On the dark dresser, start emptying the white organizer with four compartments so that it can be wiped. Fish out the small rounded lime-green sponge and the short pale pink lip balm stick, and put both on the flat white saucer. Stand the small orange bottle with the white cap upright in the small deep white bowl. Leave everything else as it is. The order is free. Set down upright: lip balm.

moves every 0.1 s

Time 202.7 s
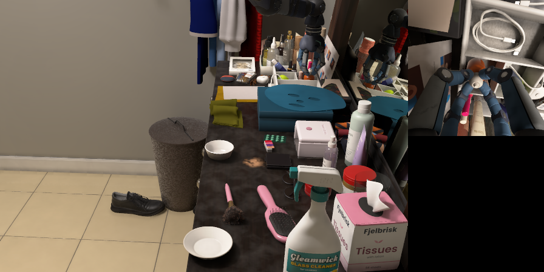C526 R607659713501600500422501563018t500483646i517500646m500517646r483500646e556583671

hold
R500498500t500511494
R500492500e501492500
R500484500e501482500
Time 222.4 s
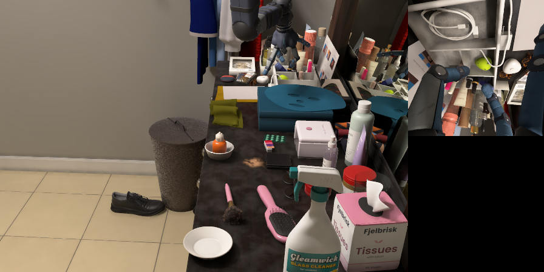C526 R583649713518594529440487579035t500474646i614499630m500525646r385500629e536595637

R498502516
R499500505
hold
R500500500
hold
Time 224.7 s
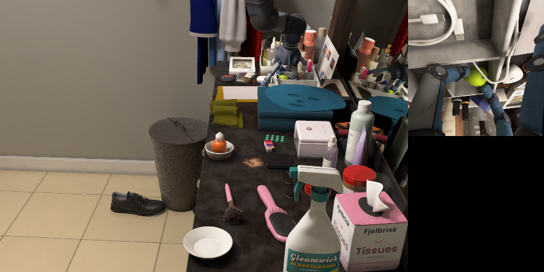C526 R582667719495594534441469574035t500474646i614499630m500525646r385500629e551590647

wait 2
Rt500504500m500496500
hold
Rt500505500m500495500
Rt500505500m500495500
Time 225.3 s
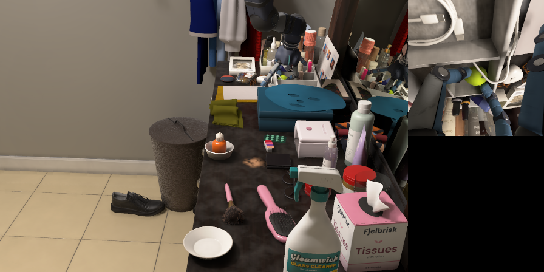C526 R582667719495594535441470574028t500478647i614499630m500522647r385500629e551590647

Rt500501499m500498499r500500501
Rt500503499i499501501m500494498r502500502
Rt500504499i497501503m500494498r505500504
Rt500504499i496500503r506500505
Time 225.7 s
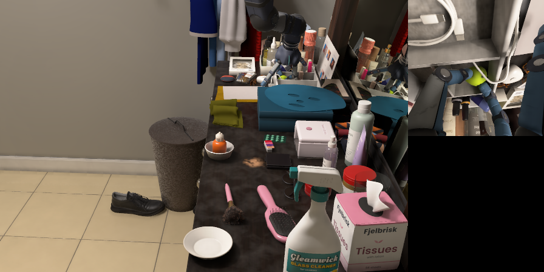C526 R582667719495594535441470575021t500481646i612500632m500518646r388500631e551590647

R499491500i496500503r506500505
R499478500i497500502r505500504
R500474500497501496500t500502499i495500503r506500504
R501476501494503491500i495500504m500497499r505500503
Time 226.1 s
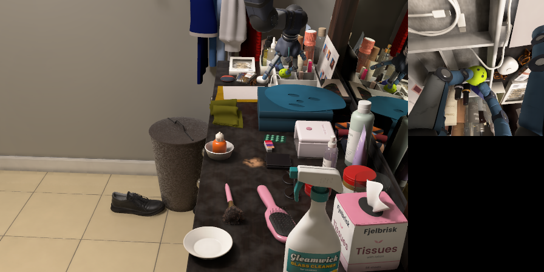C526 R583658719500595532440475576019t500482646i606500636m500517646r395500636e550591646

R499480502493504490500i496500503
R499484501495504492500
R498487499497503495500i498500501
R499487498498503497500
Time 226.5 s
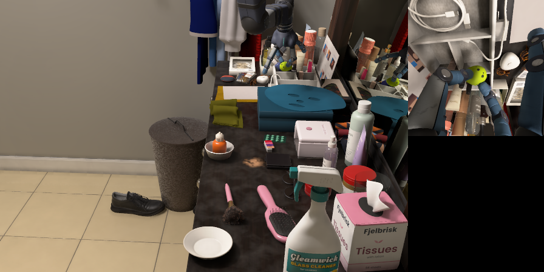C526 R582651719512596525443486581019t500482646i603500638m500517646r397500638e544592646

R500484495499505498500e488503498
R499476487499508500500
R497471476499511503500
R500478465497515505500
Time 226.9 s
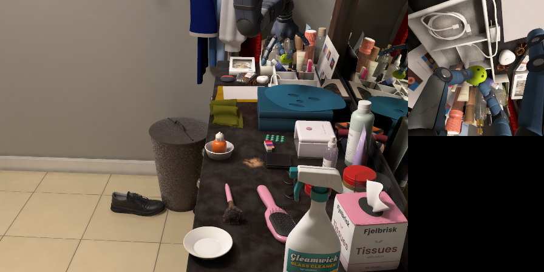C526 R581641711513597522455486588019t500482646i603500638m500517646r397500638e540594643

R498488456495516506500
R499495449494516505500
R498499446493516505500
R497500445494516506500
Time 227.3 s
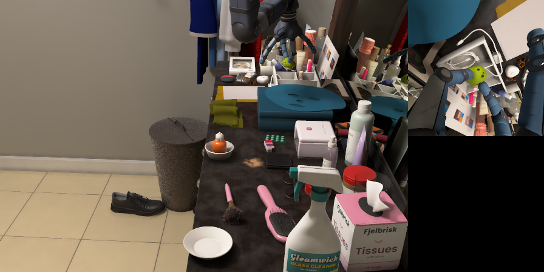C526 R581638692509599512475491596019t500482646i603500638m500517646r397500638e536596633

R497500446494516505500
R497501445495515504500
R498501449497514503500
R498500458498512501500
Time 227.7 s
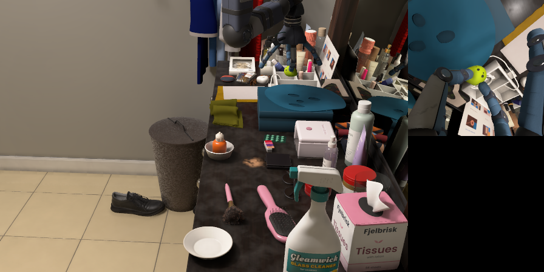C526 R579638668504600505498495600019t500482646i603500638m500517646r397500638e528597624

R499500472498509500500
R500501486
R501500496
hold
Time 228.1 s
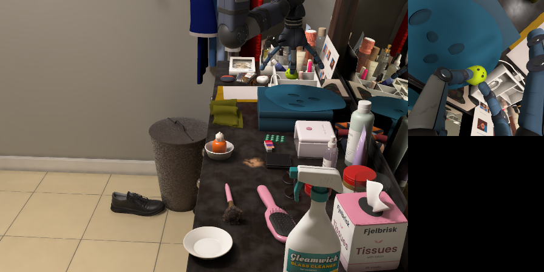C526 R579638660504600503506497600019t500482646i603500638m500517646r397500638e525597621

hold
hold
B497498499
B492496499
B486493500
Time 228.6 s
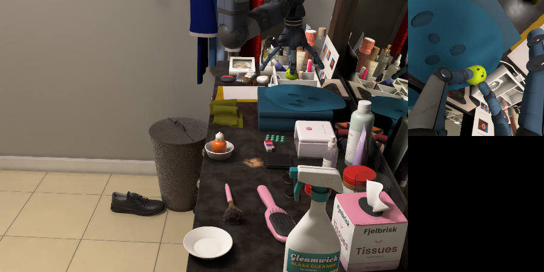C526 R579638659504600503506497600019t500482646i603500638m500517646r397500638e524597619

B481491500
B477488500
B473486500
B468484500
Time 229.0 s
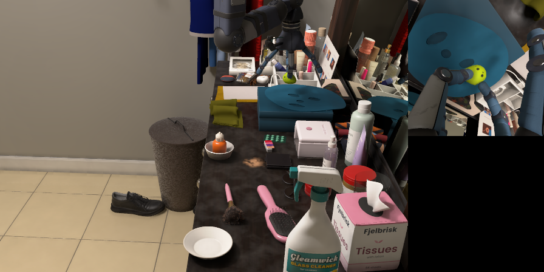C526 R575638648504600503506497600019t500482646i603500638m500517646r397500638e520597609

B463482500
B459479500
B456477500
B453476500
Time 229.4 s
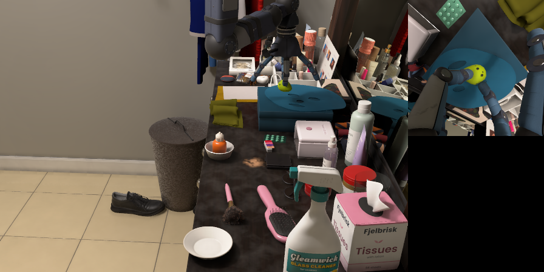C526 R568638629504600503506497600019t500482646i603500638m500517646r397500638e514597590

B449475500
B446473500
B443471500
B441470500
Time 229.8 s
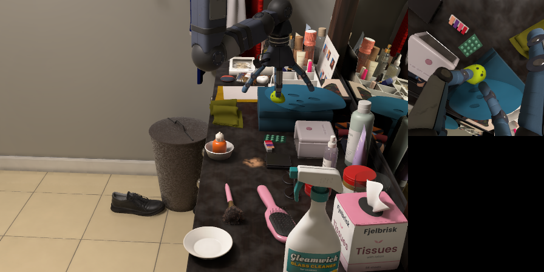C526 R559638604504600503506497600019t500482646i603500638m500517646r397500638e504597565

B439470500
B438469499
B437468499
B436468500
